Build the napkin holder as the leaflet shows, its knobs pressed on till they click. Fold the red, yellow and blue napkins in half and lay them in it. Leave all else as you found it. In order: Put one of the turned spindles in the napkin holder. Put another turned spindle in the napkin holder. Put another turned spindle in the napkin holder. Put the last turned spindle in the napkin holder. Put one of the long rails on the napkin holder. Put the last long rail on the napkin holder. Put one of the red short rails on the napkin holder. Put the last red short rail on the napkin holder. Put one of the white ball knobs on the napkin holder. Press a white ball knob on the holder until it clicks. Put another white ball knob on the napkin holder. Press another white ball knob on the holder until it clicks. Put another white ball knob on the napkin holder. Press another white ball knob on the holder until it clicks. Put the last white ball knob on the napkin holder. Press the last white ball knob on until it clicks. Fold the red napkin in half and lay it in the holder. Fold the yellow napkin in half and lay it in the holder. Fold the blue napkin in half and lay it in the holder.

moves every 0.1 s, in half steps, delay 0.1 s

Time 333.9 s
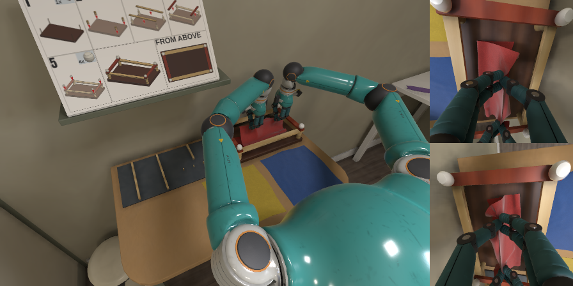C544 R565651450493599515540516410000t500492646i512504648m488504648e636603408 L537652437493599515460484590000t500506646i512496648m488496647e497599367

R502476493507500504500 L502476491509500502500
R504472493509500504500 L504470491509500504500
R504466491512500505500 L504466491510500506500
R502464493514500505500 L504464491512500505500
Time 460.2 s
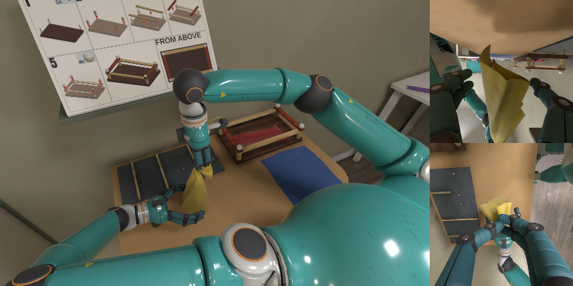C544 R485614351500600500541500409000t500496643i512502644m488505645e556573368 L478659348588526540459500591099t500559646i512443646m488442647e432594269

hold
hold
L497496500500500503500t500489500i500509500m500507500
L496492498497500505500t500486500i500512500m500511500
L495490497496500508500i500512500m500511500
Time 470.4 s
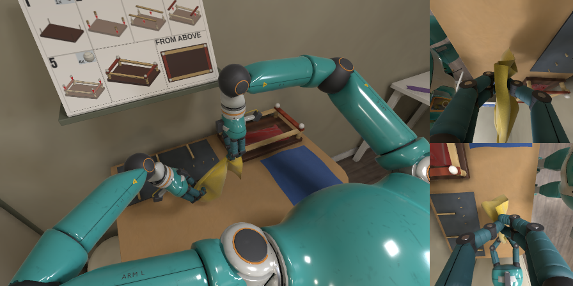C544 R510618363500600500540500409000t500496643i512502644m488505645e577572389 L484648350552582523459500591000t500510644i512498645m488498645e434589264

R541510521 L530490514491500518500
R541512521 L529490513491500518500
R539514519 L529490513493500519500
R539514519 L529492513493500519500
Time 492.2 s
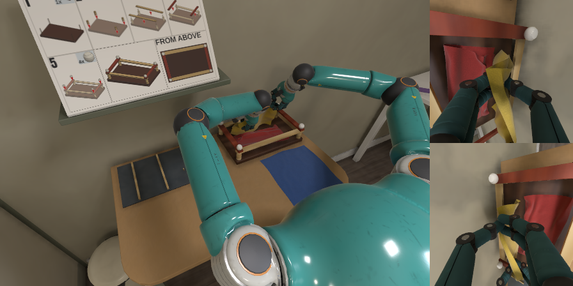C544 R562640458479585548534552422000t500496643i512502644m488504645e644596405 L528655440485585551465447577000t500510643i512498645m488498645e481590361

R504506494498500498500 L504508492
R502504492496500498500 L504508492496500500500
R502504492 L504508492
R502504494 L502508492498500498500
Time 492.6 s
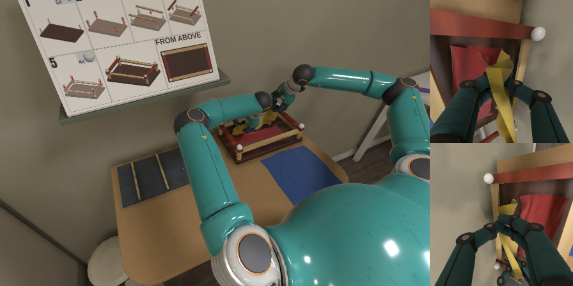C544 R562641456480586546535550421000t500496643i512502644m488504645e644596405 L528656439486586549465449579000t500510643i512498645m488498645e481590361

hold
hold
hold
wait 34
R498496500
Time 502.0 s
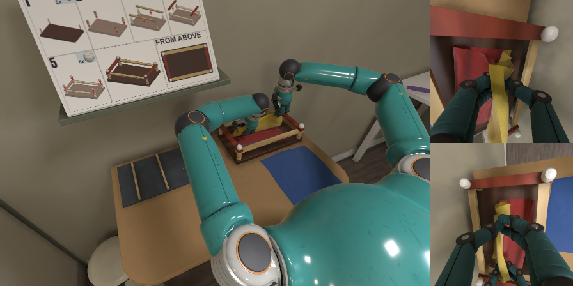C544 R565644450503596526539523411000t500496643i512502644m488504645e632594408 L528660439488588545464454581000t500510643i512498645m488498645e481593362

R500508502 L500506502498500498500
R500508502 L498504502498500498500
R500508502498500500500 L498504502
R500506504 L500504502498500500500
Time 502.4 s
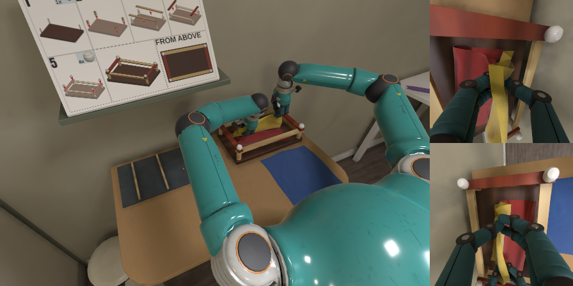C544 R565646450504597525540521411000t500496643i512502644m488504645e631595408 L528661439488589544463455582000t500510643i512498645m488498645e482594362

R500506504 L500504502
R500504502
R500502500
hold
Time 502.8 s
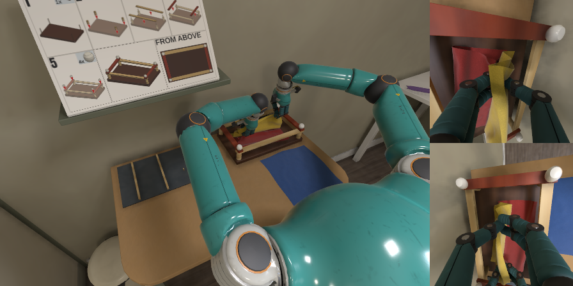C544 R565647451504597525540521411000t500496643i512502644m488504645e631595408 L528662439488590543463456582000t500510643i512498645m488498645e482594363

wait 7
R500498500 L498500502
R498494502 L498498504502500500500
R498492502 L498496504504500502500
R498492502502500500500 L496496504506500502500
R498494502 L496498506506500502500
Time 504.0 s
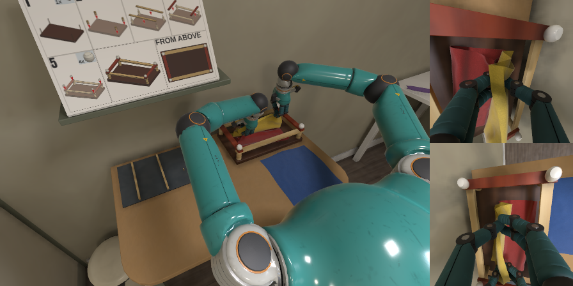C544 R564646451504597525539521411000t500496643i512502644m488504645e631595408 L528661440488589544464455581000t500510643i512498645m488498645e482594363

R496496504504500502500 L496500508506500504500
R496498506504500502500 L496502508
R496498508504500502500 L496500508506500502500
R496500508506500502500 L496502508506500502500
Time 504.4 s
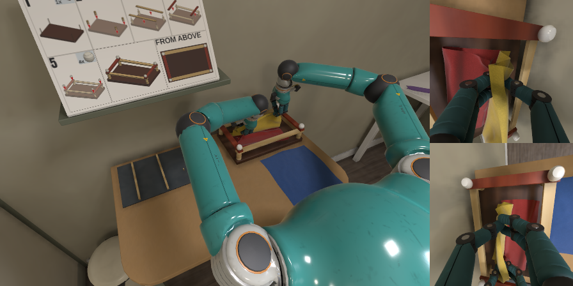C544 R564645452503596527539524411000t500496643i512502644m488504645e631595408 L527661441486587548465451579000t500510643i512498645m488498645e482594363

R496500508506500502500 L496502508506500502500
R498500508504500502500 L498502508504500502500
R496500506504500502500 L498500506504500502500
L498500504
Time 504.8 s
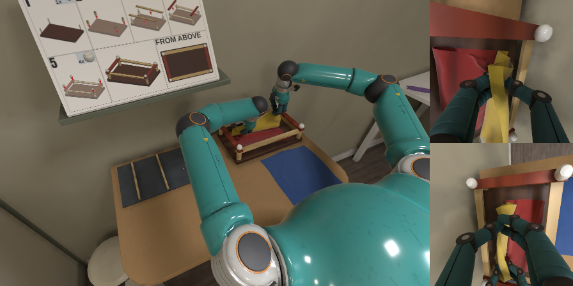C544 R563645454502595531539528412000t500496643i512502644m488504645e631595408 L526661443485585551465447577000t500510643i512498645m488498645e482594363

hold
hold
hold
R502502498 L500502498502500502500
R504504494 L502504496
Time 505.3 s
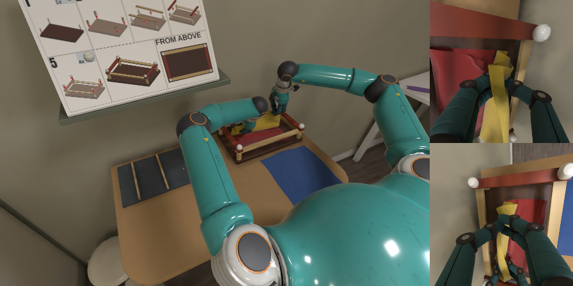C544 R562645454501595532539529412000t500496643i512502644m488504645e631595408 L526662444485584552466446577000t500510643i512498645m488498645e482594363

R504506492 L502504496
R504506492 L502506496502500500500
R504506492 L502506494
R504504492 L502506494502500502500
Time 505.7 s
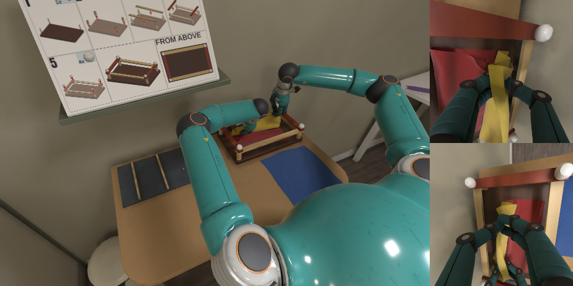C544 R563646453501595532539529412000t500496643i512502644m488504645e633595408 L526663443484583554466444576000t500510643i512498645m488498645e482595363

R506506492 L502506496
R506506494 L504506496502500500500
R504508494 L504504494500500500500
R504508494 L502504494498500500500
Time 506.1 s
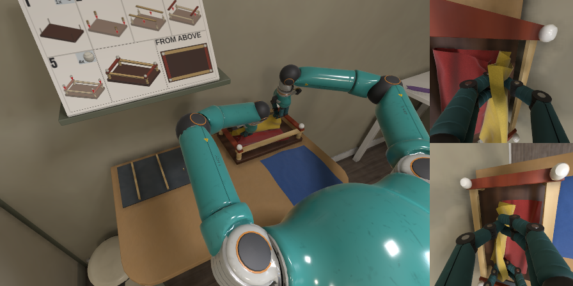C544 R564648451501595532539529412000t500496643i512502644m488504645e634596408 L527664442483582555466443575000t500510643i512498645m488498645e482595363

R504508494498500500500 L502504494498500498500
R504508494 L502504496496500498500
R504508494 L502504496496500498500
R504508494 L502504494
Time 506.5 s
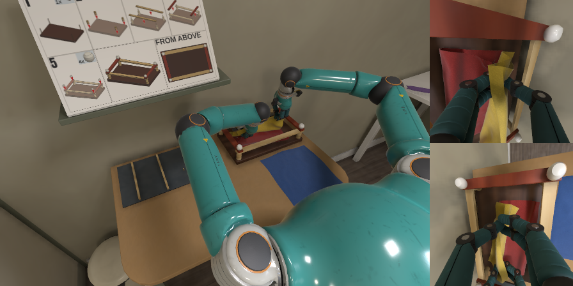C544 R565650450501595531539528412000t500496643i512502644m488504645e635597408 L527665441484583553466445576000t500510643i512498645m488498645e482595363

R504508494498500500500 L502504494498500498500
R502506496 L502504496496500498500
R502504498
hold
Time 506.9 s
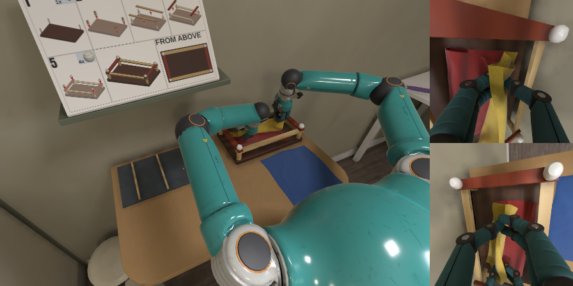C544 R566651449501595530539527412000t500496643i512502644m488504645e636597408 L528665439485585551465447577000t500510643i512498645m488498645e481595363

hold
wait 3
R500504498
R502508496
R504512496
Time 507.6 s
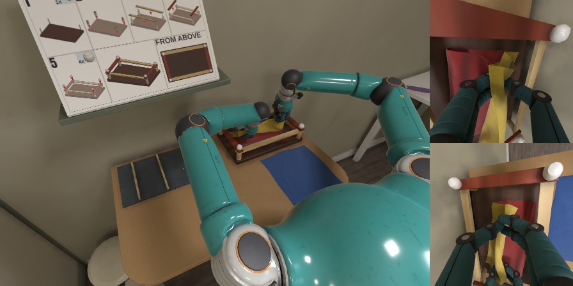C544 R566651448501595530539527412000t500496643i512502644m488504645e636597408 L528665439485585551465447578000t500510643i512498645m488498645e481595363

R504512496
R504512498
R504510498
hold
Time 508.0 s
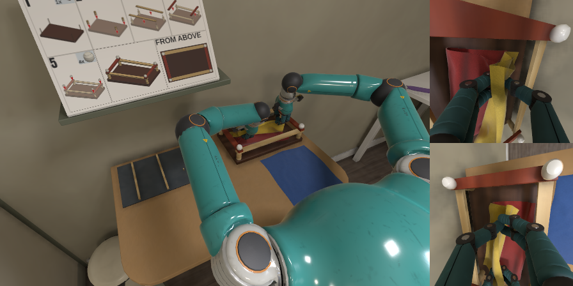C544 R567654448501595530539527412000t500496643i512502644m488504645e637598407 L528665439485585551465447578000t500510643i512498645m488498645e481595363

R502502498
hold
hold
hold
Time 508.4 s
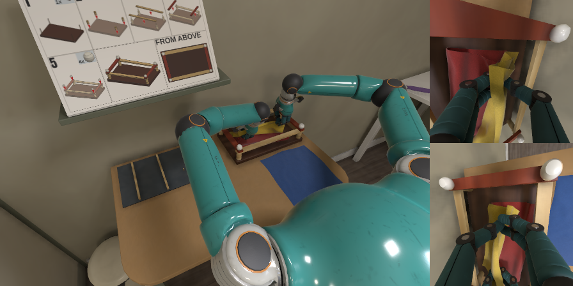C544 R567655447501595530539527412000t500496643i512502644m488504645e638599407 L528665439485585551465447578000t500510643i512498645m488498645e481595363

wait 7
R500506500496500500500
R502510500494498500500
R502512500492498500500
R502512500490500500500
R502512498490500502500
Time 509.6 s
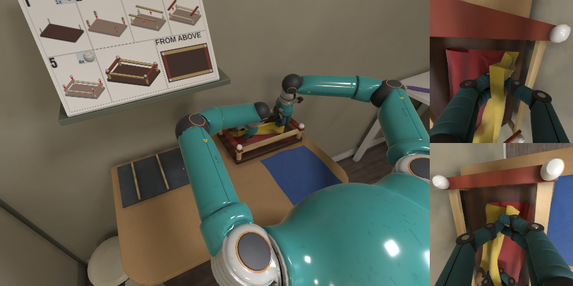C544 R567657447501597526540523411000t500496643i512502644m488504645e637600408 L528665439485585551465447578000t500510643i512498645m488498645e481595363

R502510498492498502500t500507497
R502506500
R500504500498500500500
hold
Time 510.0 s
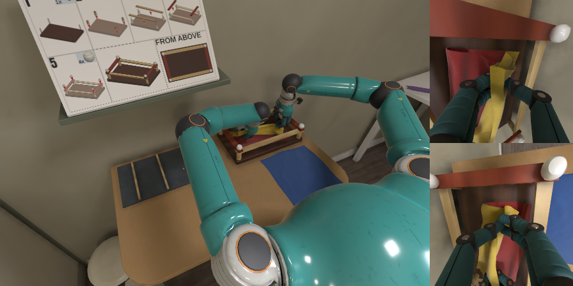C544 R568659447500598521540519410000t500497643i512502644m488504645e637601408 L528665439485585551465447578000t500510643i512498645m488498645e481595363

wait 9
Lt500494497i500503498m500503498
L500500500498500500500t500505500i500490501m500490501
L500498500496500498500t500518502i500475502m500475502
L500498500496500498500t500523503i500474502m500474502
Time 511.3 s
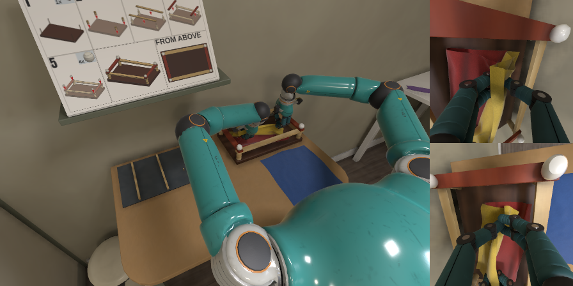C544 R567659447500598521540519410000t500497643i512502644m488505645e637601408 L528665439485585550465448578000t500512643i512494645m488494645e481595363

L500498500496500498500t500518502i500478501m500478501
L500500500496500498500
L500498500496500498500
L500498500496500498500
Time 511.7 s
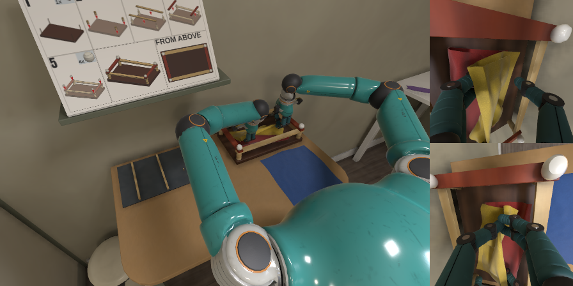C544 R568659447500598521540519410000t500497643i512502644m488505645e637601408 L528665439486587548464451579044t500532646i512470647m488470647e481596363

L500498500496500498500
hold
L500500498496500498500
hold
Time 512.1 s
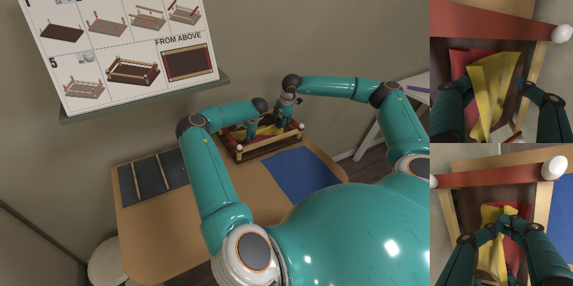C544 R568659447500598521540519410000t500497643i512502644m488505645e637601408 L528665439488588545464453581047t500533646i512468647m488468647e482596363

L500498500496500498500
hold
L500498500496500498500
hold
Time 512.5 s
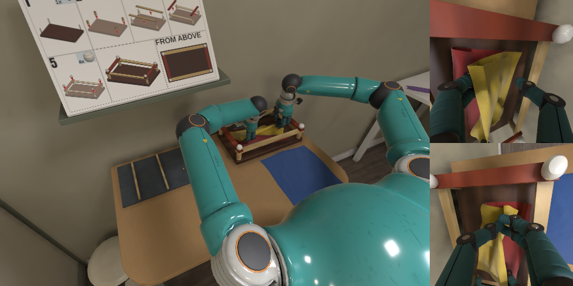C544 R568659447500598521540519410000t500497643i512502644m488505645e637601408 L528665439489590543463456582047t500533646i512468647m488468647e482596363

L500498500498500500500
L500500500
hold
hold
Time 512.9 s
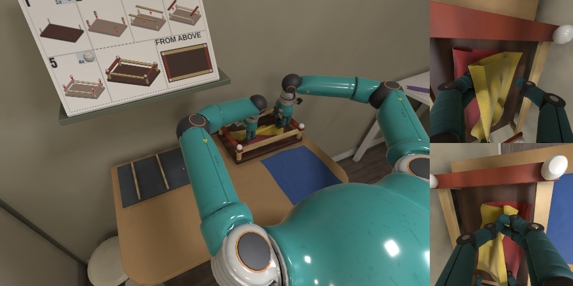C544 R568659447500598521540519410000t500497643i512502644m488505645e637601408 L528665439489590541463458583047t500533646i512468647m488468647e482596363

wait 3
L502496496498500498500
L506490490494500496500
L506488488492500496500
L504488490492500498500e502484496
L504488490496500498500e500488498
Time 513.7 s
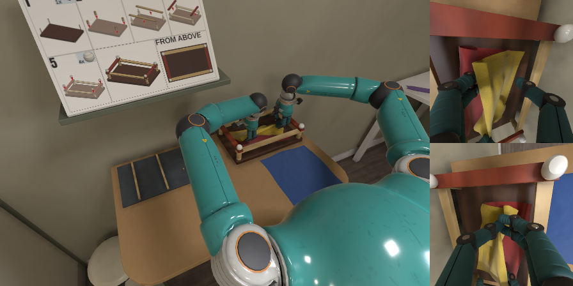C544 R568659447500598521540519410000t500497643i512502644m488505645e637601408 L529663437491592538462462584047t500533646i512468647m488468647e482595363

Re500492500 L506486488e500486496
L506484488e494488494
L506480490
L506484488
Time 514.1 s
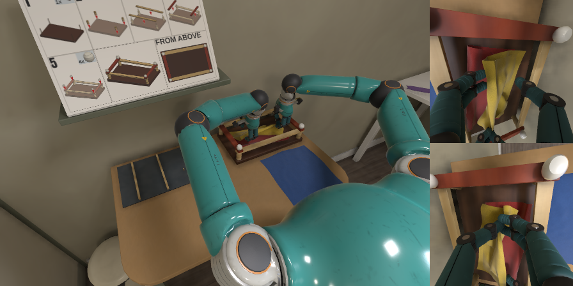C544 R567659447500598521540519410000t500497643i512502644m488505645e637600408 L530660435492593537462463585047t500533646i512468647m488468647e481592362

L504480488502500502500
L504478488
L506478488
L506480490502500500500
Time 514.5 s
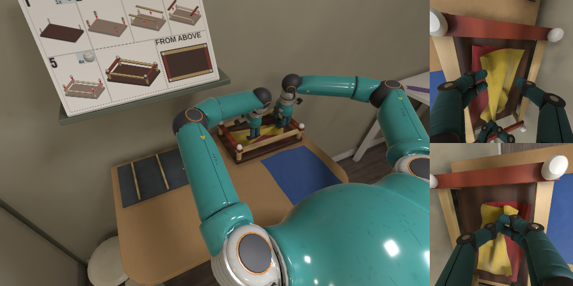C544 R568659447500598521540519410000t500497643i512502644m488505645e637600408 L531656432491592538463462585047t500533646i512468647m488468647e481589361

L504482492
L502488494
L502496498
hold
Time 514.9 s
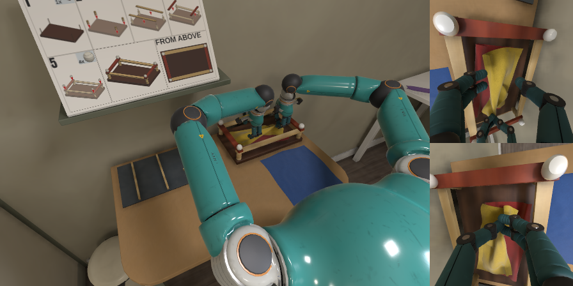C544 R568659447500598521540519410000t500497643i512502644m488505645e637600408 L532652430491592539463461584047t500533646i512468647m488468647e480587360

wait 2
Rt500505498i500496499m500495498
R502500502t500497500i500504500m500502500
R502500502498500500500t500488502i500511501m500509501
Rt500486503i500514502m500512502
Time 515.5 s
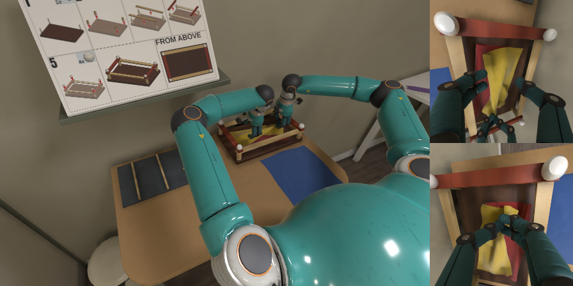C544 R568659447500598520540518410000t500494643i512506645m488507645e637600408 L532652430491592538462461584047t500533646i512468647m488468647e480587360

Rt500487503m500511502
R500500502498500500500t500494501m500506501
R502500502
R502500502498500502500i500501500
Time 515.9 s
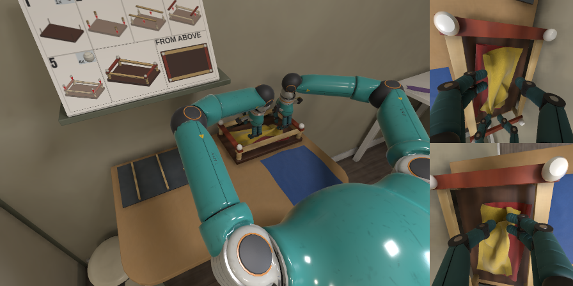C544 R568659447500598519540517410018t500482646i512517647m488517647e637600408 L532652430491592538462461584047t500533646i512468647m488468647e480587360

hold
hold
hold
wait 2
R500494498502500502500
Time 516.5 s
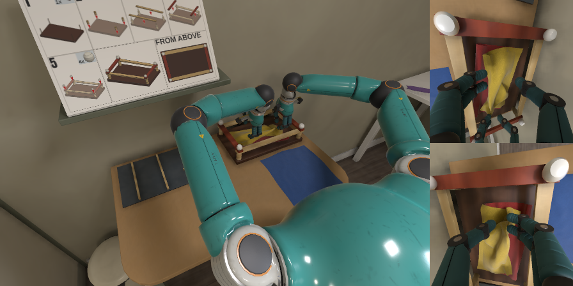C544 R568659447499598518540517410018t500482645i512517647m488517647e637600408 L532652430491592538463461584047t500533646i512468647m488468647e480587360

R502488496
R502486496502498504500
R502486496504498506500
R502486496
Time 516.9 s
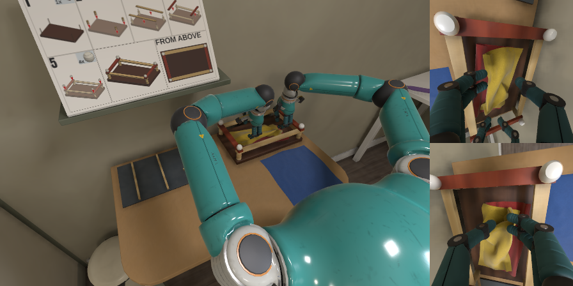C544 R568656446496598521540520411018t500482645i512517647m488517647e640599407 L532652430491592538463461584047t500533646i512468647m488468647e480587360

R502484496502500504500
R502482496502500506500
R502482496502498506500
R502482498500498506500
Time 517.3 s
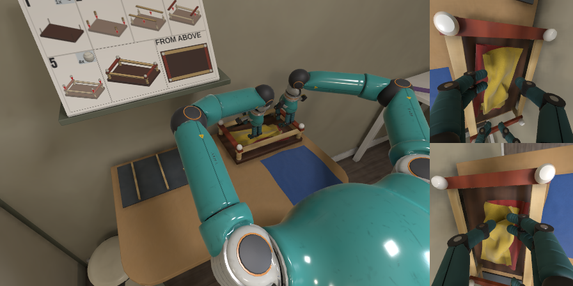C544 R569652446492597522539523411018t500482645i512517647m488517647e643598406 L532652430491592538463461584047t500533646i512468647m488468647e480587360

R502484498
R502490498
hold
hold
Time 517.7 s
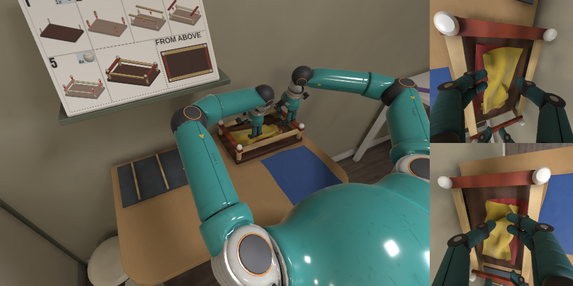C544 R569650445491597522540524411018t500482645i512517647m488517647e644597405 L532652430491592538462461584047t500533646i512468647m488468647e480587360

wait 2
Rt500502500
Rt500514501i500498503m500495501
R500500500500500502500t500535498i500496507m500496507
Rt500551487i500493507m500494507
Rt500543485i500493505m500494506
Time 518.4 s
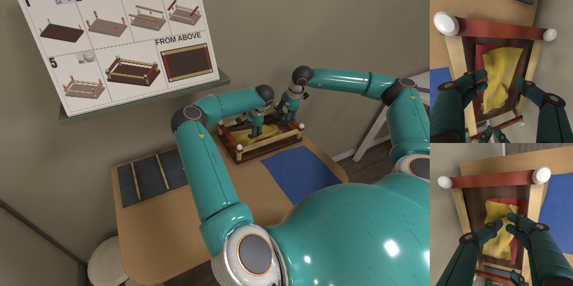C544 R569650445490597522539524411000t500510646i512516653m488516653e644597405 L532652430491592538463461584047t500533646i512468647m488468647e480587360

Rt500528486i500494502m500495502
Rt500519488i500493500m500493500
Ri500492499m500492499
Rt500511492i500484492m500482492
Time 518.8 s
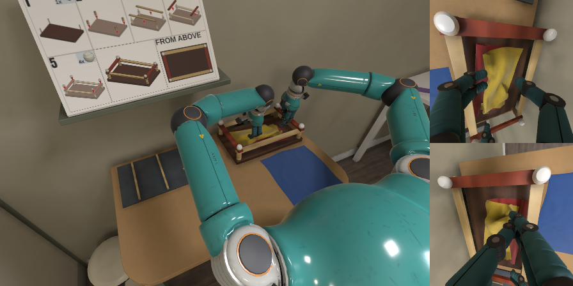C544 R569650445490597522539524411000t500520644i512522657m488522657e644597405 L532652430491592538463461584047t500533646i512468647m488468647e480587360

Rt500496498i500483477m500483478
Rt500484501i500489459m500487460
Rt500483501i500492457m500495457
Rt500479504i500497470m500498467
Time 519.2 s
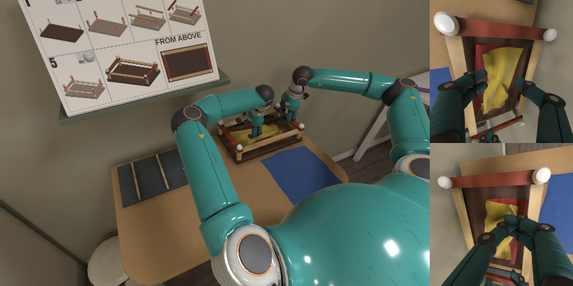C544 R569650445490597522539524411000t500522634i512513630m488511629e644597405 L532652430491592538463461584047t500533646i512468647m488468647e480587360

Rt500479509i500497479m500501484
Rt500477514i500498486m500499489
Ri500498487m500499490
Rt500476517i500498488m500499491 L498502502t500495500i500505500m500505500
R498502502498500500500t500475518i500498488m500499491 L496504504
